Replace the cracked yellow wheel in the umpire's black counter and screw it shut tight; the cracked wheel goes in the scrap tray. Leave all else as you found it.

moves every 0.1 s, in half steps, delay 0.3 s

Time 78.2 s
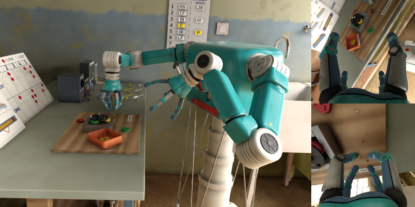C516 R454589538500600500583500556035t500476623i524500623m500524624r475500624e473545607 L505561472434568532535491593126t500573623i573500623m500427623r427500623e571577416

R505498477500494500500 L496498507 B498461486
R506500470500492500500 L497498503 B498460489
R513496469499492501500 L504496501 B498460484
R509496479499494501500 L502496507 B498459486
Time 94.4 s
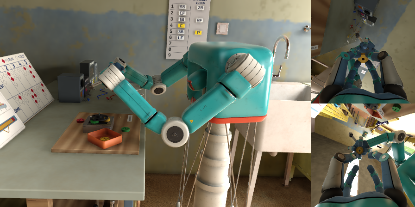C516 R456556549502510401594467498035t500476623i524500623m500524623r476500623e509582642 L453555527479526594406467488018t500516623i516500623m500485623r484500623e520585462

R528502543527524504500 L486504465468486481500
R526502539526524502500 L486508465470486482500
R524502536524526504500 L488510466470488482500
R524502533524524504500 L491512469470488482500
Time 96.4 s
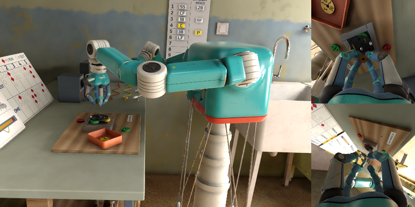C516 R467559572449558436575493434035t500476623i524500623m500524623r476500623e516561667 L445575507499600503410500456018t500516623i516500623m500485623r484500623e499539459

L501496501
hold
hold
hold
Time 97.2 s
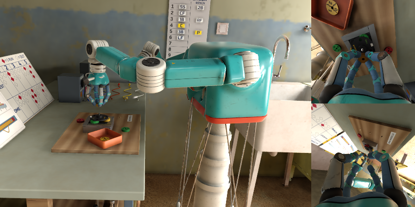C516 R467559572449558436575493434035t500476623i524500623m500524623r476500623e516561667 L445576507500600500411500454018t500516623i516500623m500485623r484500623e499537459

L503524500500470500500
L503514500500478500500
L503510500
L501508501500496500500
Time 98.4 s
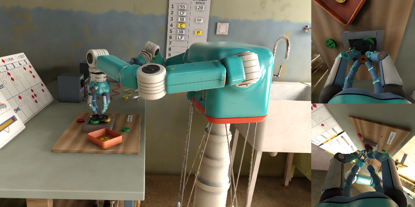C516 R467559572449558436575493434035t500476623i524500623m500524623r476500623e516561667 L446584507500600500424500435018t500516623i516500623m500485623r485500623e499542458

L501500501501600499500
L501500501503606500500
R501498501 L503500500503608500500m500517491r515501492
L501500501500610500500
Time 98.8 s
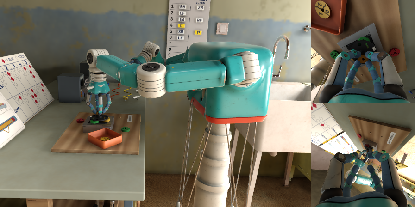C516 R467559572449558436575493434035t500476623i524500623m500524623r476500623e516561667 L446584507500600499402500482018t500516623i516500623m500485623r485500623e499540458

L501500501500608500500
L501500501503608500500
L501500501503608500500
L501500501500608500500
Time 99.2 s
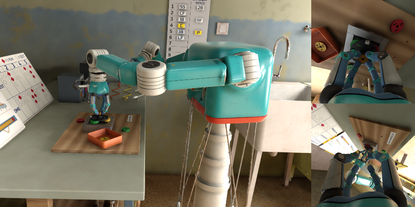C516 R467559572449558436575493434035t500476623i524500623m500524623r476500623e516561667 L446584507500600499418500557018t500516623i516500623m500485623r484500623e499538457

L501500501500608500500
L501500501501608499500
L501500501501608499500
L503500500501608501500
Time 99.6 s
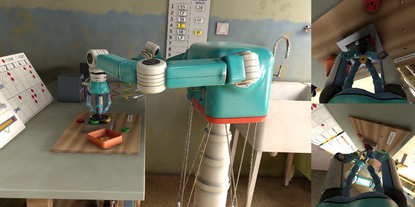C516 R467559572449558436575493434035t500476623i524500623m500524623r476500623e516561667 L446584507500600500482500598018t500516623i516500623m500485623r484500623e499537457

L503500500501608501500e500504497
L501500501501608499500
L501500501501608499500
L503500500500608500500
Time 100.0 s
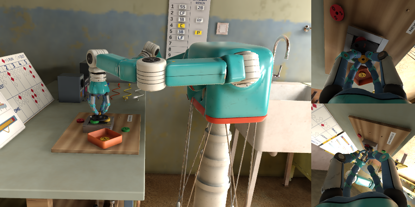C516 R467559572449558436575493434035t500476623i524500623m500524623r476500623e516561667 L446584507499600500557500582018t500516623i515500623m500485623r484500623e499536456

L503500500500608500500
L501500501501608499500
L503500500501604499500
L503500500500586500500
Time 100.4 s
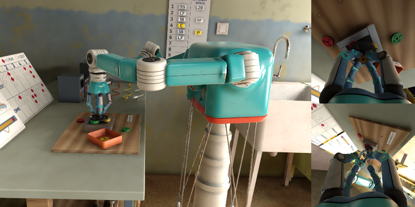C516 R467559572449558436575493434035t500476623i524500623m500524623r476500623e516561667 L446584507500600500598500517018t500516623i515500623m500485623r484500623e499535457

L501500501500566500500
L503500500500536500500
hold
hold
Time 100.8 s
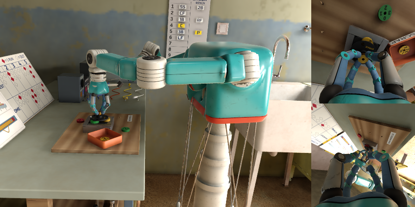C516 R467559572449558436575493434035t500476623i524500623m500524623r476500623e516561667 L446584507500600500587500451018t500516623i515500623m500485623r484500623e499534457

L503498500t500492496i488500494m500513493r512500494
Lt500497499i496500498m500505498r504500498
Lt500501500i501500500m500499500r499500500
L501496501500496500500t500502500i502500500m500498500r498500500
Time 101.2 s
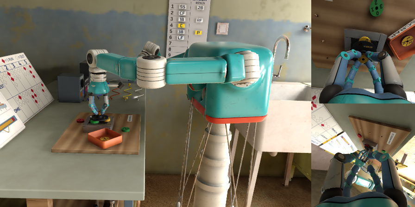C516 R467559572449558436575493434035t500476623i524500623m500524623r476500623e516561667 L446584507500600500582500443019t500516623i516500623m500484623r484500623e499534457

L500498500500478500500t500503500i503500500m500497500r497500500
L500498500500452500500t500504500i504500500m500496500r496500500
L503498500500422500500t500504500i504500500m500495500r496500500
L503496500500400500500e501510499
L501496499499392501500i502500500
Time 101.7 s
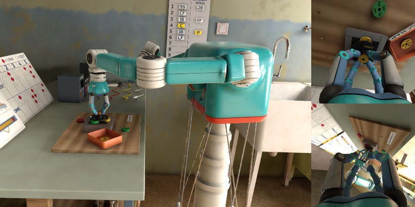C516 R467559572449558436575493434035t500476623i524500623m500524623r476500623e516561667 L446584507500600500591500458025t500520623i519500623m500481623r480500623e499534457

L500496500499390501500
L501496501500390500500
L503498500500388500500
L503498500497390500500
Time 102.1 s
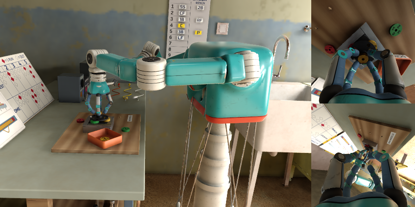C516 R467559572449558436575493434035t500476623i524500623m500524623r476500623e516561667 L446584507500600500595500532032t500522623i522500623m500477623r478500623e499535457

L501496499497388500500
L501496501500390500500
L501498499500388500500e501512499
L501498499499390501500
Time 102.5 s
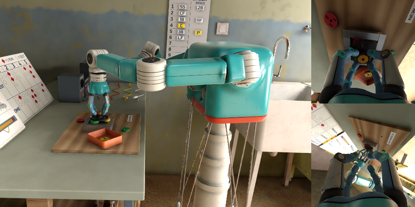C516 R467559572449558436575493434035t500476623i524500623m500524623r476500623e516561667 L446584507500600500541500591032t500522623i522500623m500477623r478500623e499536457

L501496501499390501500
L501496501499388501500
L503498500500390500500
L501498501500390500500
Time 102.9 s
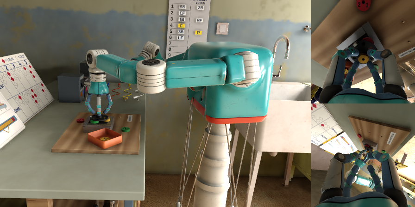C516 R467559572449558436575493434035t500476623i524500623m500524623r476500623e516561667 L446584507500600500461500592032t500522623i522500623m500477623r478500623e499537457

L501496501499390499500
L501496501497390500500e502514507
L503498500499390501500
L503498500500390500500
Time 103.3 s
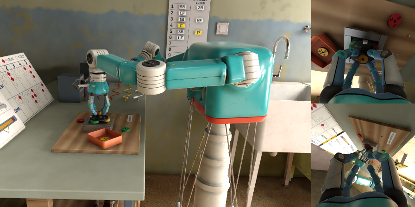C516 R467559572449558436575493434035t500476623i524500623m500524623r476500623e516561667 L446584507500600500406500534032t500522623i522500623m500477623r478500623e499538457

L501496499500390500500
L500498500499388499500
L501498501497388500500
L501496501499390501500
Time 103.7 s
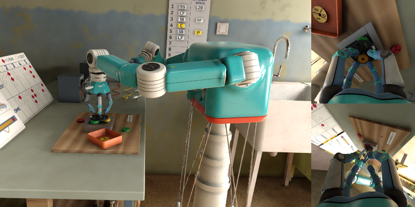C516 R467559572449558436575493434035t500476623i524500623m500524623r476500623e516561667 L446584507500600500411500455032t500522623i522500623m500477623r478500623e499541458

L503496500500390500500
L501496499500390500500
L500498500497392500500
L501498501499410499500
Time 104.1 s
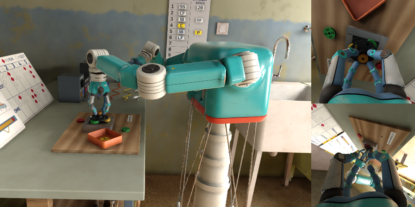C516 R467559572449558436575493434035t500476623i524500623m500524623r476500623e516561667 L446584507500600500472500404032t500522623i522500623m500477623r478500623e499542458

L503498500500434500500
L501496499500464500500e502512504
hold
L501498501500498500500
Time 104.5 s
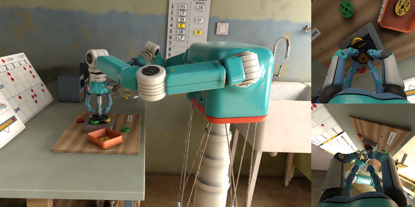C516 R467559572449558436575493434035t500476623i524500623m500524623r476500623e516561667 L446584507501600500537500407032t500522623i522500623m500477623r478500623e499544459

hold
hold
L503498500t500496500i496500500m500504500r504500500
L503500500t500491500i491500500m500509500r509500500
Lt500496499i494500498m500506498r506500498
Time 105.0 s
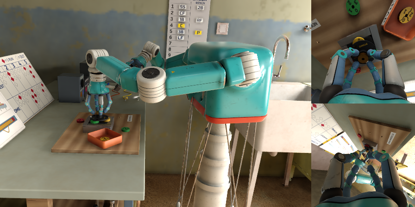C516 R467559572449558436575493434035t500476623i524500623m500524623r476500623e516561667 L446584507501600500542500409032t500522623i522500623m500477623r478500623e500545460

L501498501500502500500t500498500i498500500m500503500r503500500
L501498501500510500500t500497499i496500499m500504499r504500499
L501496501501524501500t500491496i489500495m500511495r512500495
L501496501501546501500t500487493i482500490m500518490r519500490
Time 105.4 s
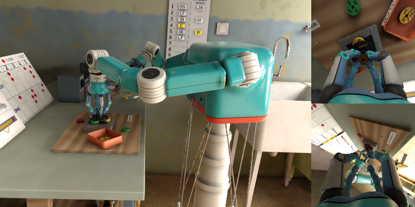C516 R467559572449558436575493434035t500476623i524500623m500524623r476500623e516561667 L446585507501600500542500409022t500518623i518500623m500482623r482500623e500545460

L501498501500568500500t500486493i481500490m500519490r520500489
L501496501500586500500
L503496500500600500500
L501496499501606501500
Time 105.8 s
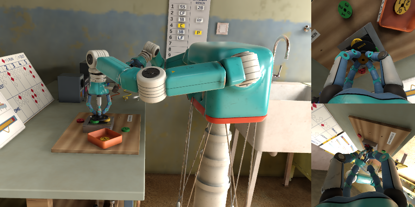C516 R467559572449558436575493434035t500476623i524500623m500524623r476500623e516561667 L446585507500600500511500401018t500516622i516500622m500484622r484500623e500544459

L501496501503608500500
L501496501500608500500
L501496501500608500500
L503496500500608500500
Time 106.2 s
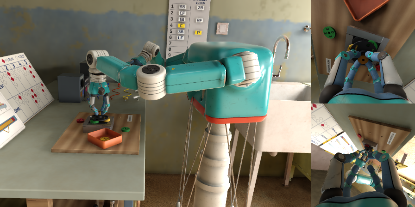C516 R467559572449558436575493434035t500476623i524500623m500524623r476500623e516561667 L446585507500600500439500421018t500516623i516500622m500484623r484500623e499542458

L503498500503608500500
L501496501503606500500
L501496501500608500500
L501496501500608500500e501498499
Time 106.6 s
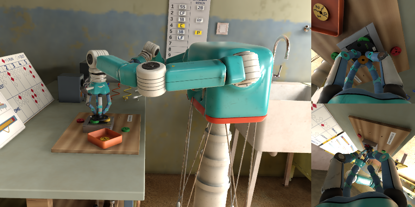C516 R467559572449558436575493434035t500476623i524500623m500524623r476500623e516561667 L446585507500600500401500488018t500516622i516500622m500484623r484500623e499540457

L503498500503608500500
L503498500503608500500
L501496501500608500500
L501496501500608500500
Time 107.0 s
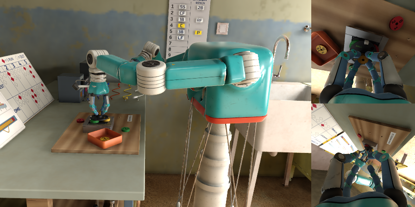C516 R467559572449558436575493434035t500476623i524500623m500524623r476500623e516561667 L446585507500600500422500563018t500516622i516500622m500484623r484500623e499539457

L501496501501608501500
L503498500503606500500
L503496500501606499500
L501496501500608500500
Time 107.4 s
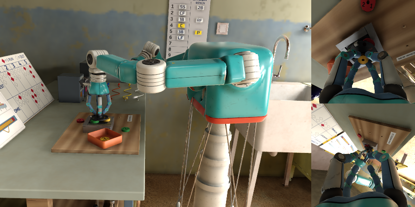C516 R467559572449558436575493434035t500476623i524500623m500524623r476500623e516561667 L446585507500600500491500600018t500516622i516500622m500484623r484500623e499537457

L501496501501608501500
L503498500501608501500
L503498500500608500500
L501496501500608500500e500502503
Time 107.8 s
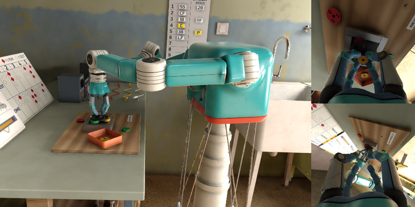C516 R467559572449558436575493434035t500476623i524500623m500524623r476500623e516561667 L446585507500600500564500577018t500516623i515500622m500484623r484500623e499536456

L501496501501606499500
L503498500501608499500
L503498500500606500500
L501496501500588500500
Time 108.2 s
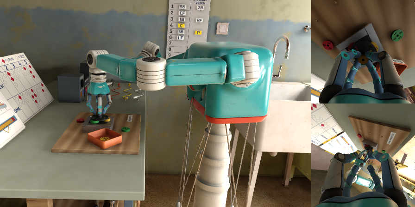C516 R467559572449558436575493434035t500476623i524500623m500524623r476500623e516561667 L446585507500600500600500508018t500516623i515500622m500484623r484500623e499535457

L501496501500564500500
L501496501501536501500
Li482501490r519501489
Li482501490r519501489
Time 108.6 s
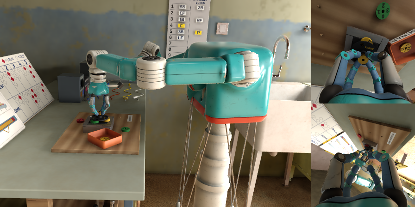C516 R467559572449558436575493434035t500476623i524500623m500524623r476500623e516561667 L446585507500600500585500447018t500516623i515500622m500484623r484500623e499534457

Li482501490r519501489
Lt500490495i486501493m500514493r514501492
L503496500t500497499i495500498m500505498r505500498
L503494500t500501500i501500500m500499500r499500500
Lt500502500i502500500m500498500r498500500
